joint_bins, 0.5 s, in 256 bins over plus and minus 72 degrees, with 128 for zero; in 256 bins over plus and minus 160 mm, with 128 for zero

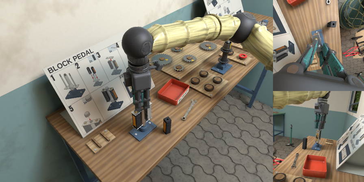R joints 107 45 91 101 105 100 -157, 728 -180 157, 0 0 -100, -57 82 0, 18. Torso joints 486. Camera 525 294 667, 31 -68 -66, -93 -37 -6

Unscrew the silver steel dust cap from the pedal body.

132 128 123 127 131 126 187 67 127
